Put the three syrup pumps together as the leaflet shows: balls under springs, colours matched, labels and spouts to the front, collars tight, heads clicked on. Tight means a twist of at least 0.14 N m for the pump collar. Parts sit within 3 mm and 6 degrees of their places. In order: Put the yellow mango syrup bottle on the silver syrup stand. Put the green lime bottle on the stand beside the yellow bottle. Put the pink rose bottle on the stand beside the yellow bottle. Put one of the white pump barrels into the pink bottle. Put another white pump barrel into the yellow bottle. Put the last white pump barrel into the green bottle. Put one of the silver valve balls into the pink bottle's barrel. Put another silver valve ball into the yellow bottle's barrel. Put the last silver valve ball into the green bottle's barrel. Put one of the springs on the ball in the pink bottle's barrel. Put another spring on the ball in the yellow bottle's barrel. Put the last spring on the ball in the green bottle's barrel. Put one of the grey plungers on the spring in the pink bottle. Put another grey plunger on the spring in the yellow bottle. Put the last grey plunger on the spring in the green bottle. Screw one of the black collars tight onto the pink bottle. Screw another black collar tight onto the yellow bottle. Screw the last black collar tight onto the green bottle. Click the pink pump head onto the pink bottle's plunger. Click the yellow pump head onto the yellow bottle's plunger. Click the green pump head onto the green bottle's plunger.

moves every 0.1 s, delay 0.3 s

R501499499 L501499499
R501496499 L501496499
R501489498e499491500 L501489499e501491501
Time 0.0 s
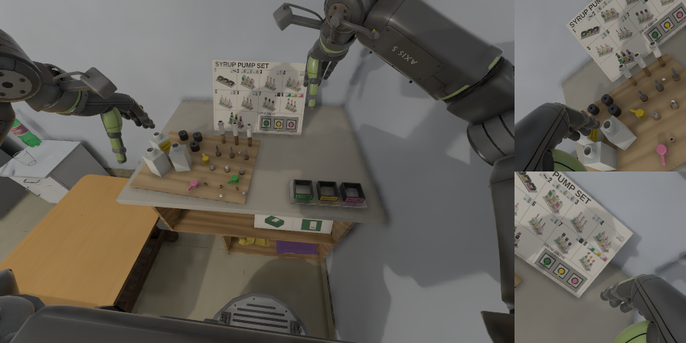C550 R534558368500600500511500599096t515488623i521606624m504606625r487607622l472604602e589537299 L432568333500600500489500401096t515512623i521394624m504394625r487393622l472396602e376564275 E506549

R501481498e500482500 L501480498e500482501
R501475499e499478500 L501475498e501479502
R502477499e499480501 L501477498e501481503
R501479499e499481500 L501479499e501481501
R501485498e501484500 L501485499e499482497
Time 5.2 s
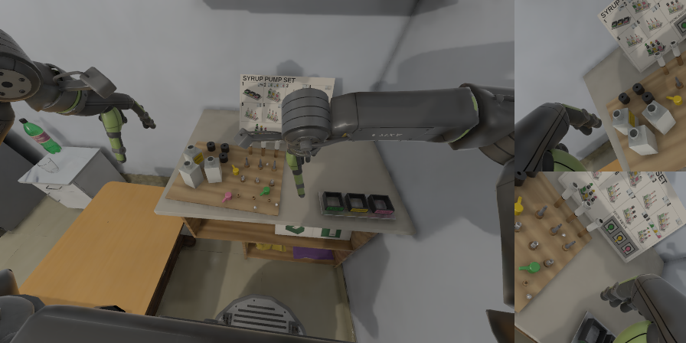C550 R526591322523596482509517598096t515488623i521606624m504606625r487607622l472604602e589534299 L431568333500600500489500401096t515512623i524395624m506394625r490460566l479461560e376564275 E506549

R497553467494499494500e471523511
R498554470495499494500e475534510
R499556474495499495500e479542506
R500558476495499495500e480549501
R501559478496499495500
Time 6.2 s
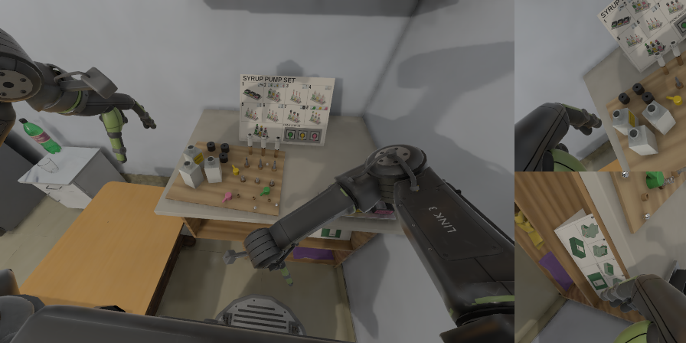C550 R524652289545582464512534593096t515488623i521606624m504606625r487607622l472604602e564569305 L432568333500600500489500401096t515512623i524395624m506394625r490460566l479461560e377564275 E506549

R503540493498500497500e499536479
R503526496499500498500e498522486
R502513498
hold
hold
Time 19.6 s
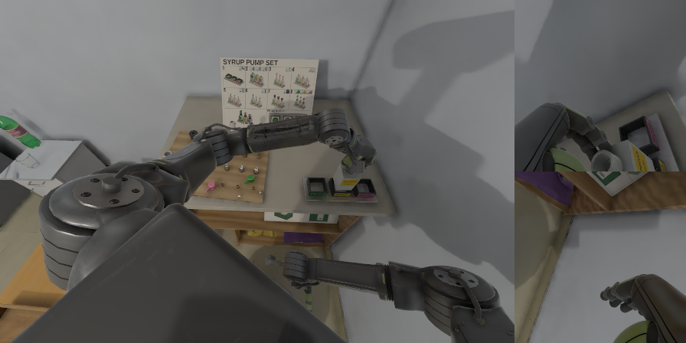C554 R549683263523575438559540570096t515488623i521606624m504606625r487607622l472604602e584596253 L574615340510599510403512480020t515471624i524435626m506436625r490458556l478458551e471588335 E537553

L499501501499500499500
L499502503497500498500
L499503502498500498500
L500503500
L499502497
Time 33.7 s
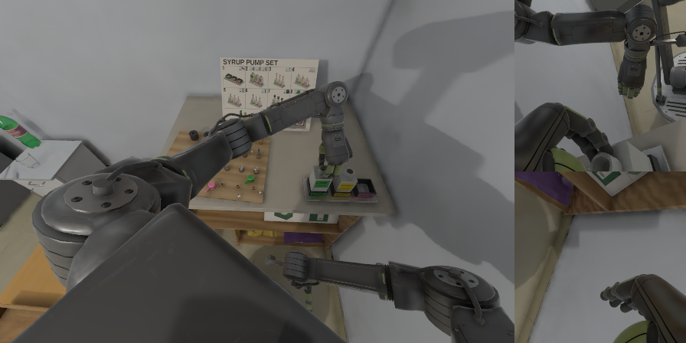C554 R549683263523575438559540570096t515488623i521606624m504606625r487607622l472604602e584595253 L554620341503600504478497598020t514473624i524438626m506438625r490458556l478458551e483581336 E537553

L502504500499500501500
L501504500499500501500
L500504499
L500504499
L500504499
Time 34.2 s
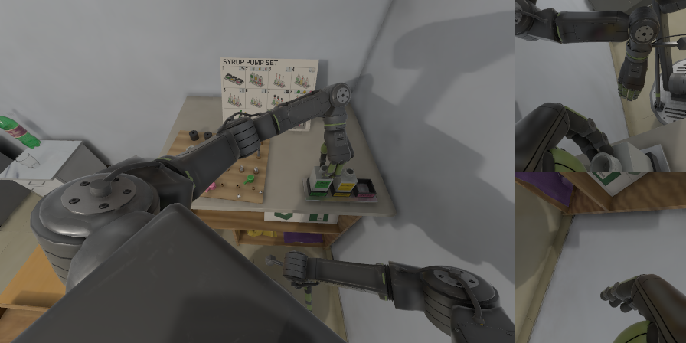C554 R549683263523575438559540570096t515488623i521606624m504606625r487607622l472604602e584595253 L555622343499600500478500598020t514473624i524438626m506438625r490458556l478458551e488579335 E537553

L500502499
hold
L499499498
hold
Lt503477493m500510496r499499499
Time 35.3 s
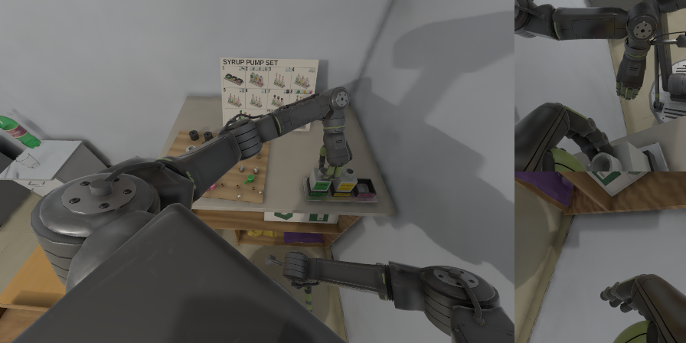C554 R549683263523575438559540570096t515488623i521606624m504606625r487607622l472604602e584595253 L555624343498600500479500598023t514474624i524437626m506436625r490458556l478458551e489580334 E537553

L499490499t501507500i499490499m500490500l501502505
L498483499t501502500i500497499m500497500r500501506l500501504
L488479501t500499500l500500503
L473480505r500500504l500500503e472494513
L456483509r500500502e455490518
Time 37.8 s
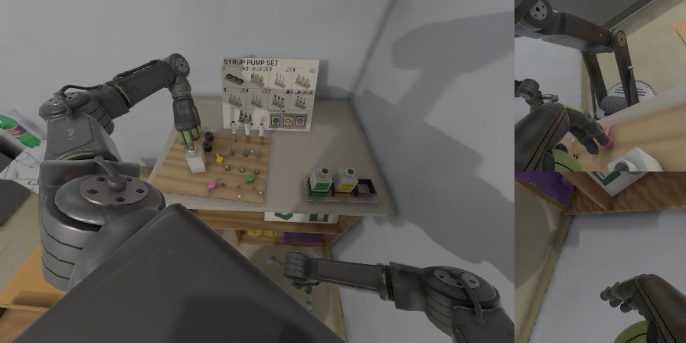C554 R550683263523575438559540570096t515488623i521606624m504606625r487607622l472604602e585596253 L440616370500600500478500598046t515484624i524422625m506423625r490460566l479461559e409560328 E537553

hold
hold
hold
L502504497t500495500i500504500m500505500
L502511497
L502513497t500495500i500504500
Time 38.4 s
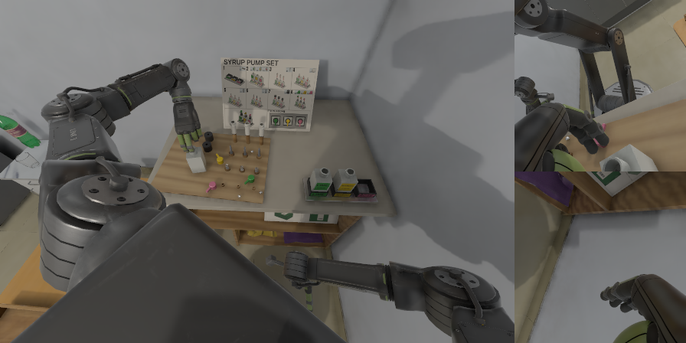C554 R550683263523575438559540570096t515488623i521606624m504606625r487607622l472604602e585595253 L440619370500600500478500598046t515484624i524422625m506423625r490460566l479461559e410561328 E537553

L501512498t500496500i500504500m500505500
L500509498t500496500i500504500e502500502
L500506498t500496500i500504500m500504500
Lt500495500i500504500m500505500
Lt500495500i500504500
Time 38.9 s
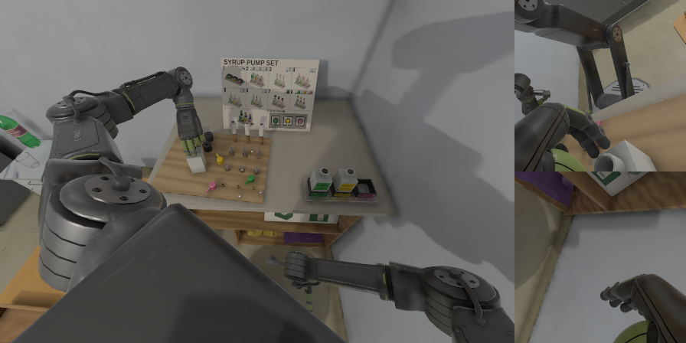C554 R550683263523575438559540570096t515488623i521606624m504606625r487607622l472604602e585595253 L441625369500600500478500598034t515478625i524428625m506430625r490460566l479461559e410562328 E537553

Lt500495500i500504500m500505500
Lt500500499i500504501m501500500
Li500504501m500499500
Lt500498500i499500500m500501500
Lt501488498i499503498m499506498r500500499l500500499
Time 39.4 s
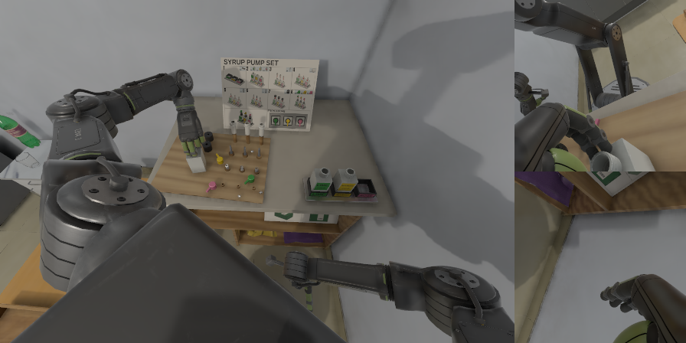C554 R550683263523575438559540570096t515488623i521606624m504606625r487607622l472604602e585595253 L441626369500600500478500598024t515473625i524434625m506434626r490460566l479461559e410562328 E537553

Lt501481495i499506497m500509497r500500497l500500497
Lt501486497i499505499m500506498l501500497
Lt501486496i499507498m500507497r500500497
L501494498500499500500t501484496i499508498m500509497r500500497l501499498
L502486498500496500500l500500498
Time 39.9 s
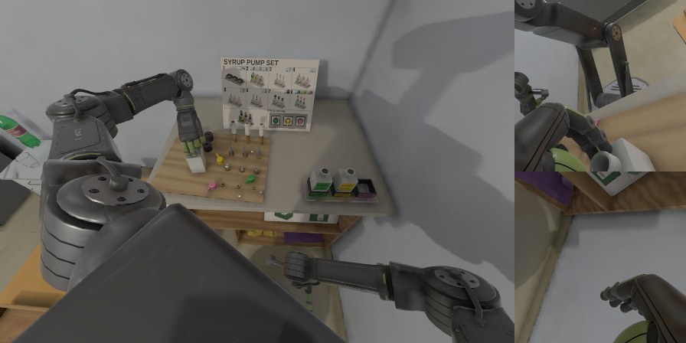C554 R550683263523575438559540570096t515488623i521606624m504606625r487607622l472604602e585595253 L441626369500600500478500598022t515472624i524435625m506435625r490460564l479461558e410562328 E537553

L510478497500488500500t501483495r500500497l500500498
L523473494499479500500i498508498r500500497l500500498
L536471491499473501500t502480494i498509498m499511496l500499498
L547471489498470501500t503478493i498510497m499512495r500499498l500499498
L553473488498469500500
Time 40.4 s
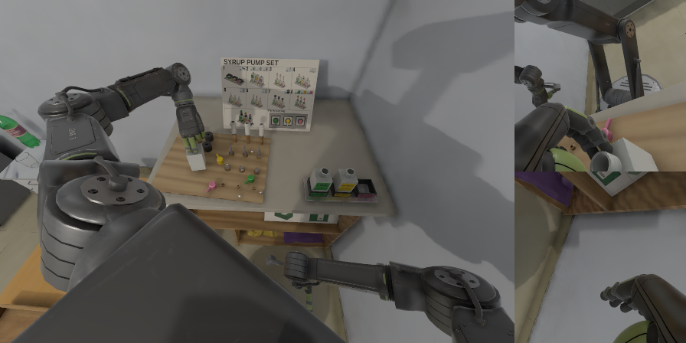C554 R550683262523575438559540570096t515488623i521606624m504606625r487607622l472604602e585595253 L444620369500600500466500594021t515471624i524435625m507435626r490460560l479461554e409560327 E537553

L556475487499469499500i498511496r500499498l500499499
L558477487499470499500r499499499l500499499
L559479487498471499500
L559481487499472499500
L559482486499472498500r500498499
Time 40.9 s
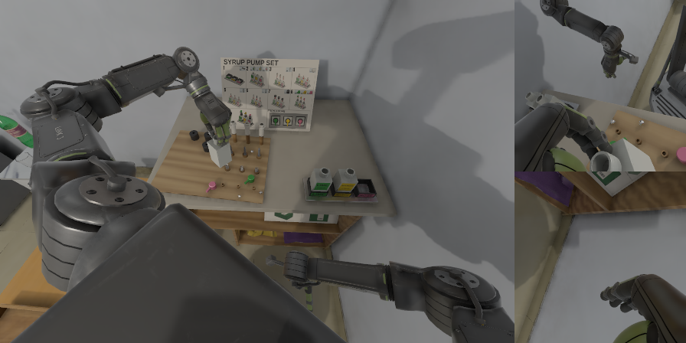C554 R550683263523575438559540570096t515488623i521606624m504606625r487607622l472604602e585595253 L470606363499600497421501561021t515471624i524436625m506435625r491459557l479459552e406556325 E537553

L560483486499472498500
L560484486499473499500e520505515
L561486486500473499500e526505518
L561486487500472498500e534508520
L561487487500472498500e545510522
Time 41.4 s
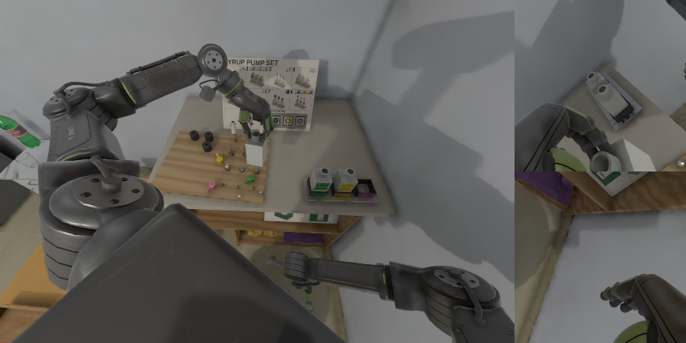C554 R550683263523575438559540570096t515488623i521606624m504606625r487607622l472604602e585595253 L502597357502600494401503513021t515471624i524436625m506435625r490457556l478459551e411559329 E537553

L561488486500472498500
L562489486501472498500
L562491487501472499500
L562493487501471499500
L562494486501470499500
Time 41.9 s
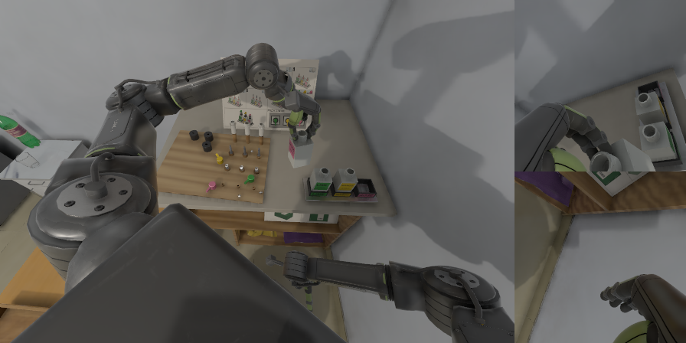C554 R550682263523575438559540570096t515488623i521606624m504606625r487607622l472604602e585595253 L535590350507600495408505462021t515471624i524436625m506435625r490457556l478459551e432563340 E537553

L562496486501470498500
L562500486501469498500
L560505486501468499500
L558510486502468500500e579494465
L549517488502468500500e568496460
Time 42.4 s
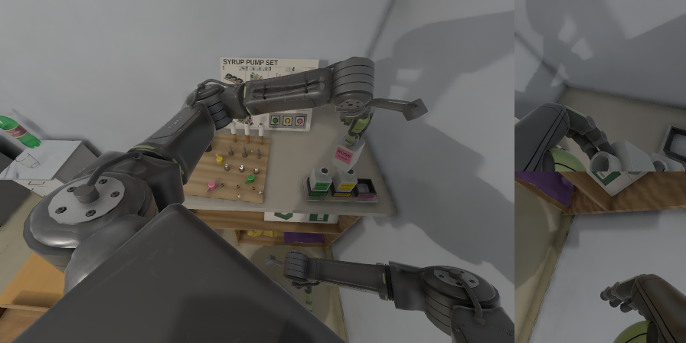C554 R549682263523575438559540570096t515488623i521606624m504606625r487607622l472604602e584595253 L568587343511599500441506419021t515471624i524436625m506435625r490457556l478459551e472564344 E537553

L537527490502469499500e555498460
L523537493502477499500e536498470
L509543497502488500500e517500484
L500540500e506503494
L497530500e500507498
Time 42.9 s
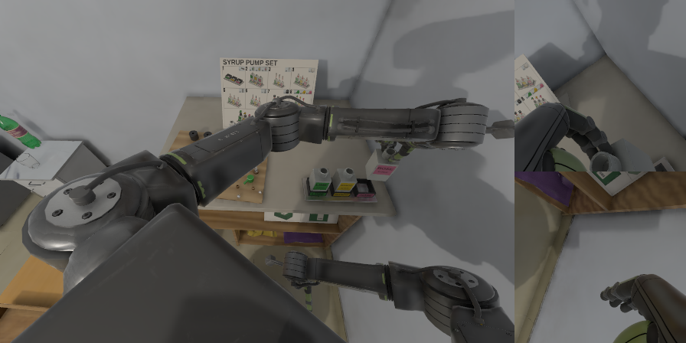C554 R549683263523575438559540570096t515488623i521606624m504606625r487607622l472604602e584595253 L594598338510599507495508400021t515471624i524436625m506435625r490457556l478459551e509563327 E537553

L498517500500500499500e499507499
L499507500
hold
hold
hold
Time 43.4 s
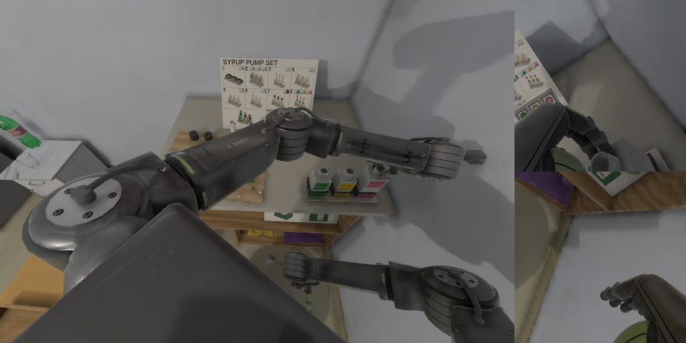C554 R549683263523575438559540570096t515488623i521606624m504606625r487607622l472604602e584595253 L595614338510599509501509400021t515471624i524436625m506435625r490457556l478459551e514565322 E537553

hold
L498498499
L497498499
hold
hold
L499499499
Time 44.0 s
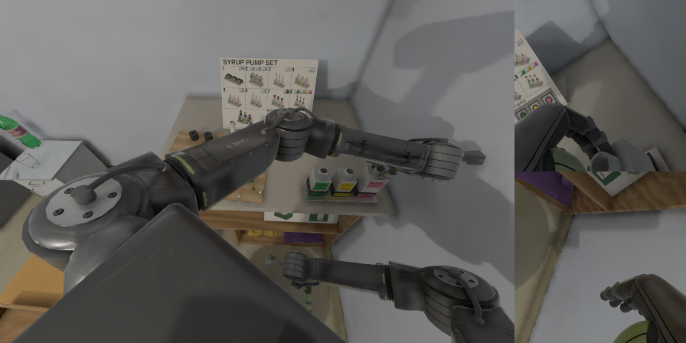C554 R549683263523575438559540570096t515488623i521606624m504606625r487607622l472604602e584595253 L595614338510599509501509400021t515471624i524436625m506435625r490457556l478459551e514565322 E537553

hold
L499499500500499500500
L500499501500498500500
L500500502500497500500
L500501504500496500500
L501501504500496500500
L500501501500497500500
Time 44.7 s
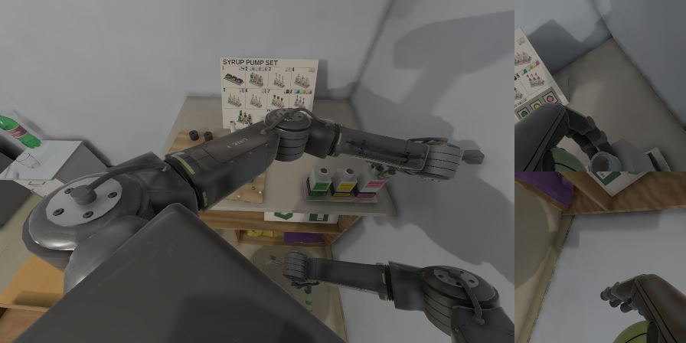C554 R549683263523575438559540570096t515488623i521606624m504606625r487607622l472604602e584595253 L595614338510599509503509400021t515471624i524436625m506435625r490457556l478459551e514565322 E537553

L499502499
L497502498
L496501497
L497500498
L498501499
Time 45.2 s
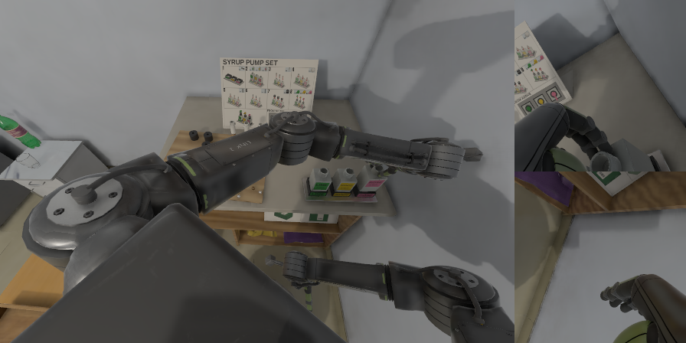C554 R549683263523575438559540570096t515488623i521606624m504606625r487607622l472604602e584595253 L595616340509599510508509401021t515471624i524436625m506435625r490457556l478459551e515566320 E537553

L500501500499500501500
L502502502498500502500
L503502502497500503500
L503502503497500503500
L503501503497500503500
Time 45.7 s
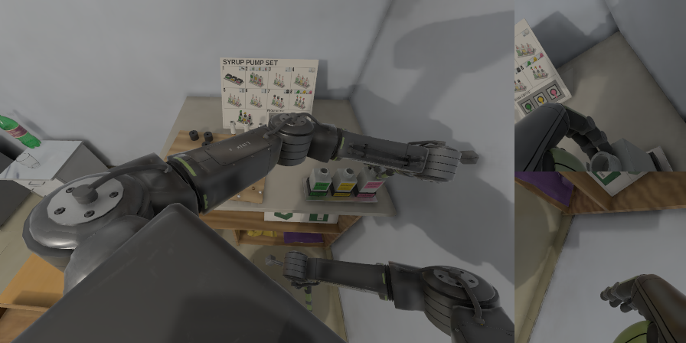C554 R549683263523575438559540570096t515488623i521606624m504606625r487607622l472604602e584596253 L594617339509599509508508401021t515471624i524436625m506435625r490457556l478459551e515567320 E537553

L503501503497500503500
L503502502498500503500
L502502503498500502500
L502503502498500502500
L501503501
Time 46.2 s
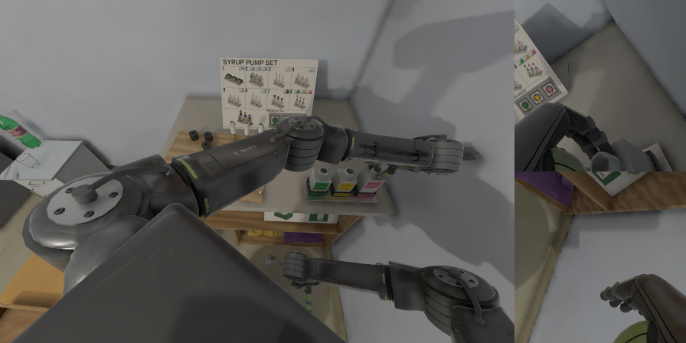C554 R549683263523575438559540570096t515488623i521606624m504606625r487607622l472604602e584596253 L596619341503600503508503400021t515471624i524436625m506435625r490457556l478459551e519566316 E537553

L500504500499500501500
L499504500
L499504499
L498504499
L498503500
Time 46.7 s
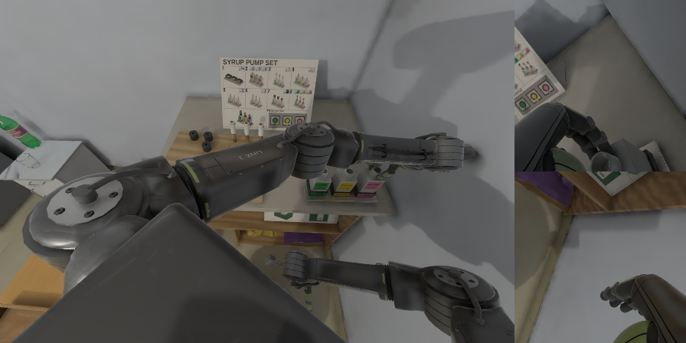C554 R549683263523575438559540570096t515488623i521606624m504606625r487607622l472604602e584596253 L597622342499600500508500400021t515471624i524436625m506435625r490457556l478459551e522565312 E537553

hold
hold
L499499499t503482495i499508498m500509497
Lt501493498i500503499m500504499
L498498500t500501500i500499500m500499500
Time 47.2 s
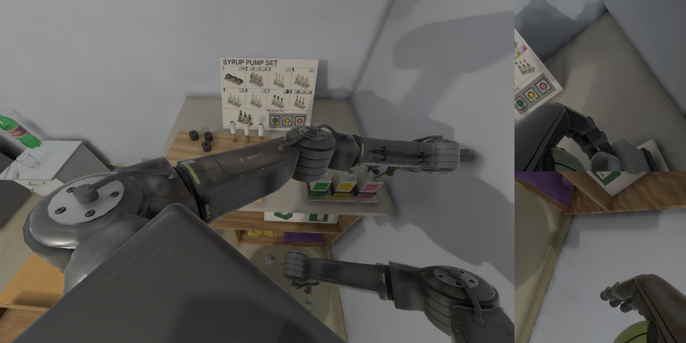C554 R549683263523575438559540570096t515488623i521606624m504606625r487607622l472604602e584596253 L598624342499600500508500400021t515471624i524436625m506435625r490457556l478459551e523566311 E537553

L498498500t500503500i500497500m500497500
L499497499t500504500i500495500m500495500
L499494499t500508500i499491500m500492500r500501504l500501503
L498487500500501500500t500506500i500494500m500494500
L495481502t500503500r500503504l501503504
L486480508500503499500r500501505l501501505
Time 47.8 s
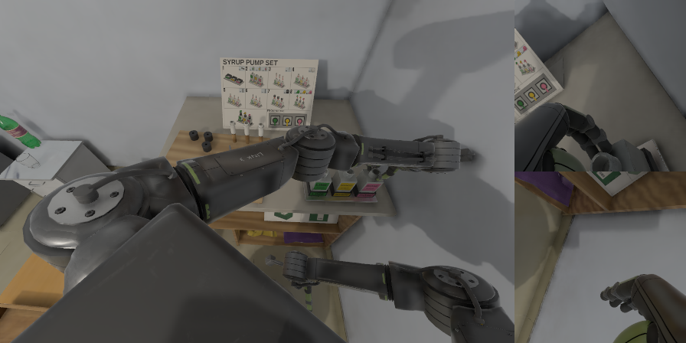C554 R549683263523575438559540570096t515488623i521606624m504606625r487607622l472604602e584595253 L598623342499600500508500400029t515476625i524432625m506431625r490457556l478459551e523566311 E537553

L473481516500505499500r500501505e470494538
L459484525500506500500r500500504e457495545
L450486530500506500500l500500502e449498544
L446490532499506500500r500500501e446499539
L447491533499506500500r500500501e444498532
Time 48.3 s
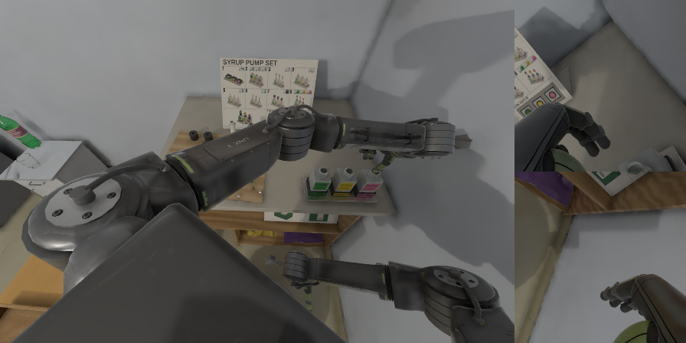C554 R549683263523575438559540570096t515488623i521606624m504606625r487607622l472604602e584596253 L590614347500600501503501400038t515480625i524427625m506426625r490460564l479461558e515564322 E537553

L447493533500505500500e444496526
L447495533500505500500
L447496533500506500500
L447497533500506500500
L448498532500505500500e446496505
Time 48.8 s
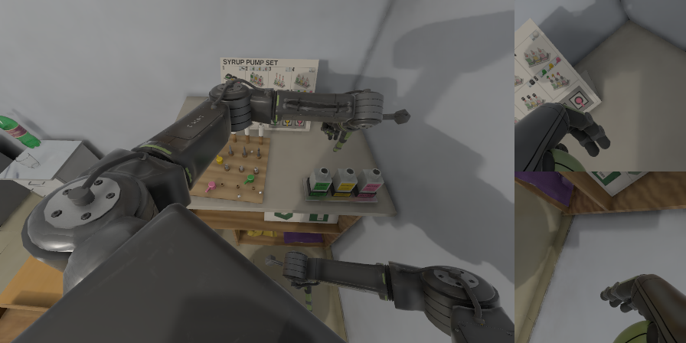C554 R549682263523575438559540570096t515488623i521606624m504606625r487607622l472604602e584595253 L565610363500600500493500400038t515480625i524427625m506426625r490460566l479461560e485562341 E537553

L448498532500505500500e448494501
L448499532500505500500e452494498
L448501532500506500500
L449502532500506500500
L451504532501506500500
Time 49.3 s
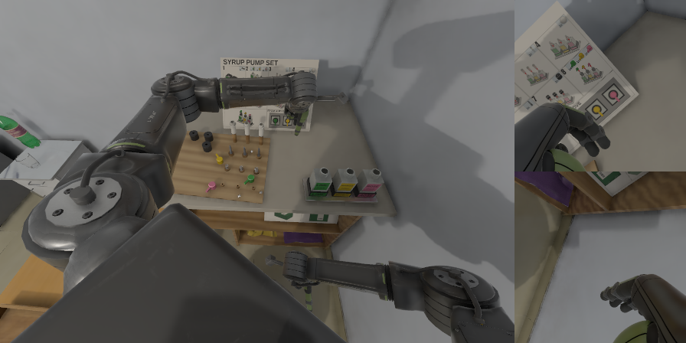C554 R549683263523575438559540570096t515488623i521606624m504606625r487607622l472604602e584596253 L533610384500600500481500402038t515480625i524427625m506426625r490460566l479461560e454560346 E537553

L458508527501505500500
L467510520500505500500
L482513510
L493513503501501500500
L499509499501501500500
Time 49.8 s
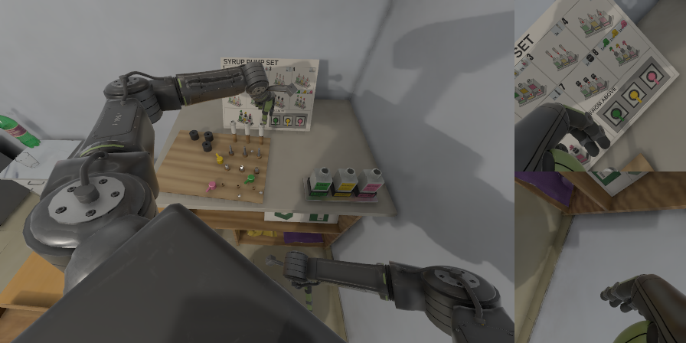C554 R550682262523575438559540570096t515488623i521606624m504606625r487607622l472604602e585595253 L508613401500600500471500404038t515480625i524427625m506426625r490460566l479461560e433559341 E537553

hold
hold
hold
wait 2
L502498498
hold
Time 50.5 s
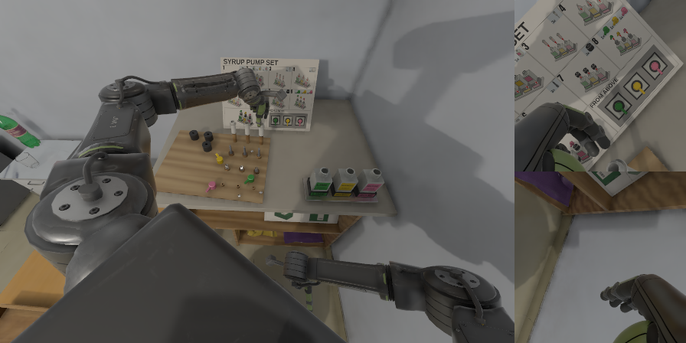C554 R550682262523575438559540570096t515488623i521606624m504606625r487607622l472604602e585595253 L504618403500600500468500405038t515480625i524427625m506426625r490460566l479461560e430560340 E537553

hold
hold
L499503500t500494500i500504500m500505500e502499501
L498507501e502499501
L499508500t500494500i499504500m500505500
L500508499t500495500i500504500m500505500
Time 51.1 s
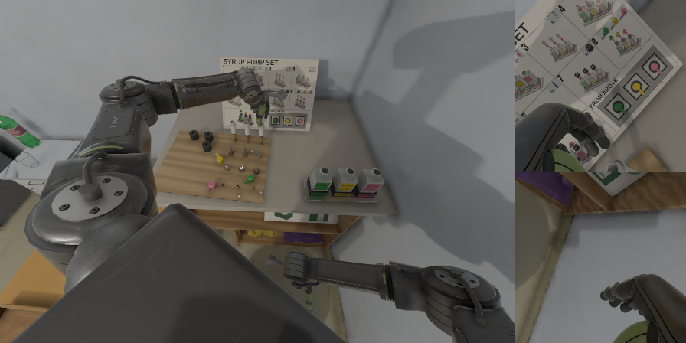C554 R549682262523575438559540570096t515488623i521606624m504606625r487607622l472604602e585595253 L504618403500600500468500405038t515480625i524427625m506426625r490460566l479461560e430560340 E537553

L499507499t500495500i500504500m500505500
L500504499t500495500i500504500m500505500
Lt500495500i500504500m500505500
L500499498t500495500i500504500m500505500
L500499498t500495500i500504500m500505500
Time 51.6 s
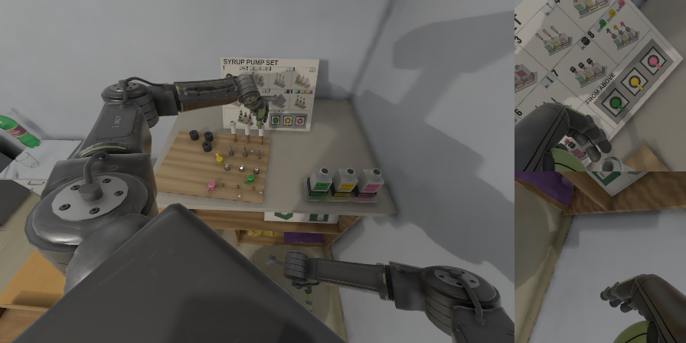C554 R549682262523575438559540570096t515488623i521606624m504606625r487607622l472604602e585595253 L504622403499600500468500405025t515472625i524432625m506433625r490460566l479461560e430561340 E537553

Lt500500499i500502500m500500499
Lt501493498m500503498r500500499
Lt501487496i499503499m500506497r500500497l500500498
Lt501486496i499504499l501500497
Li499505498m500507497r500500497
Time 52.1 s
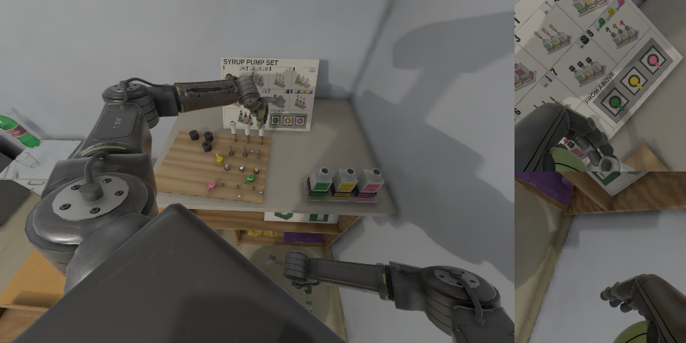C554 R549682263523575438559540570096t515488623i521606624m504606625r487607622l472604602e585595253 L504623403500600500468500405015t515468625i524437625m506439626r490460566l479461560e430561340 E537553

L500497498t501487496i499506498m499508497r500500497l501499497
L500487498r500500497
L500475499m499509497r500500497l500500498
L500465499r500500497l500500498
L502459497l500500498
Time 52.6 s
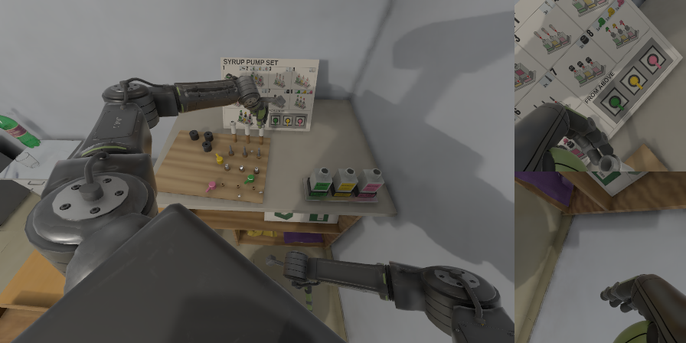C554 R549682263523575438559540570096t515488623i521606624m504606625r487607622l472604602e585595253 L504623403499600500468500405014t515467624i524437625m507438626r490460563l479461557e430561340 E537553

L511461491499500500500r500499498l500499498
L522467484t501486495r500499498l500499498
L536472476e521493508
L546475470e529491510
L551480466t501487496i499507498m500508496r499499499l500499499
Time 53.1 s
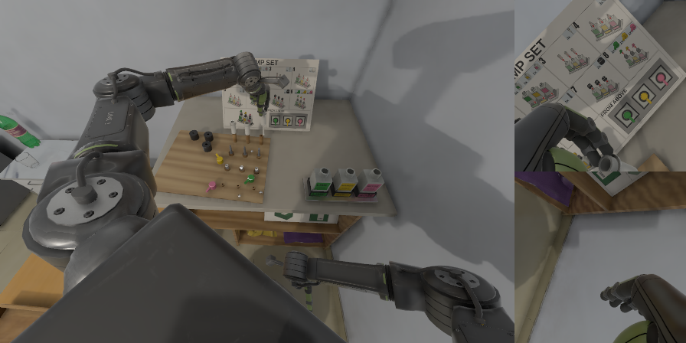C554 R550682262523575438559540570096t515488623i521606624m504606625r487607622l472604602e585595253 L505608403500600501468500405013t515466624i524437625m506439626r490460559l479460553e430556341 E537553

L551483464
L552484464500499500500
L552486465m500509496r500498499
L552488465e549494501
L552489464e550491498
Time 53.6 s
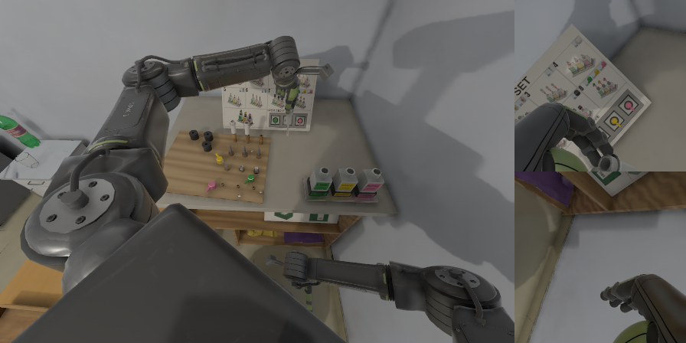C554 R549682262523575438559540570096t515488623i521606624m504606625r487607622l472604602e585595253 L529594386500600500468500405013t515466624i524437625m506439626r490459556l478458551e446553345 E537553

L553491464
L553493464
L553490464
L553494463e555493479
L553497464
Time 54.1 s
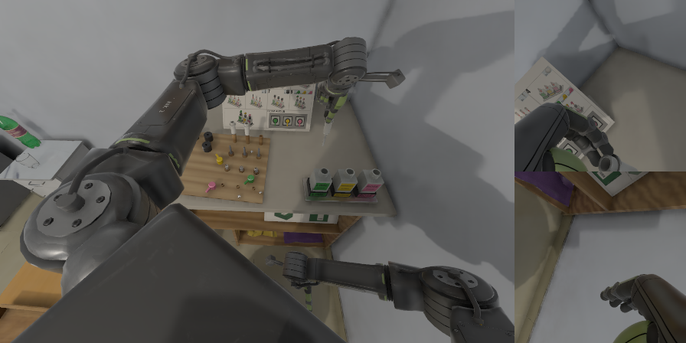C554 R549683262523575438559540570096t515488623i521606624m504606625r487607622l472604602e584596253 L558589368500600500469500405013t515466624i524437625m506439626r490457556l478458551e473550345 E537553

L551499465500499500500
L544503469
L536506475
Re500501500 L521511485e520499483
L508512493e507496493
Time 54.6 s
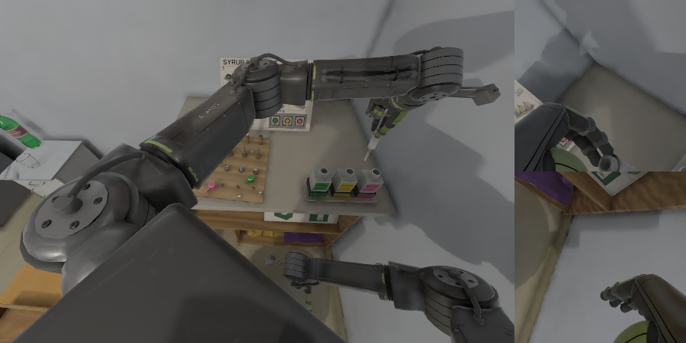C554 R549683263523575438559540570096t515488623i521606624m504606625r487607622l472604602e584596253 L587586349499600500470499405013t515466624i524437625m506439626r490457556l478458551e503548334 E537553

L500507499e501497499
L498502500500500499500
hold
L499499499
hold
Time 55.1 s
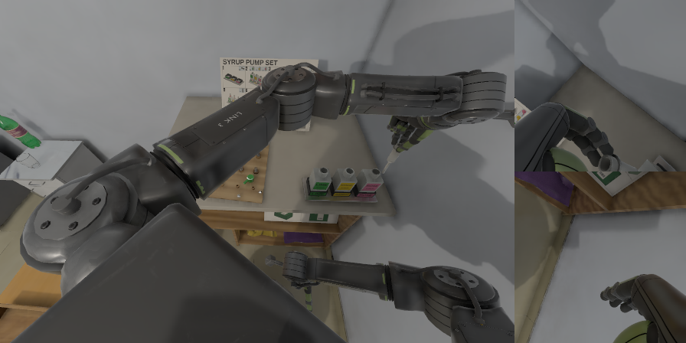C554 R549682263523575438559540570096t515488623i521606624m504606625r487607622l472604602e584595253 L598591342499600500470500405013t515466624i524437625m506439626r490457556l478458551e512547326 E537553

hold
hold
L498498500
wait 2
L499499499
hold
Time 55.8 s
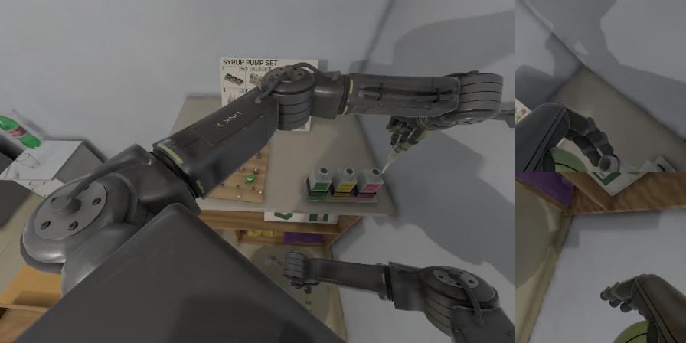C554 R549683263523575438559540570096t515488623i521606624m504606625r487607622l472604602e584596253 L597591342500600500470500405013t515466624i524437625m506439626r490457556l478458551e512547326 E537553

L499500499501500501500
L499501498503500501500
L499501498505500502500
L498501498506500503500t501488497i498507498m500510495
L498501498505500503500
L498501498505500502500
L499506499504500501500
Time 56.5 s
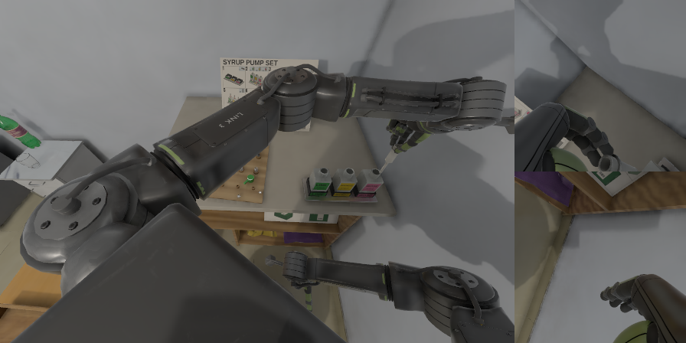C554 R549683263523575438559540570096t515488623i521606624m504606625r487607622l472604602e584596253 L597592342497600505470504405013t515466624i524437625m506439626r490457556l478458551e513547325 E537553

L499513499502500501500
L498520499
L499523499
L499522500
L498519500
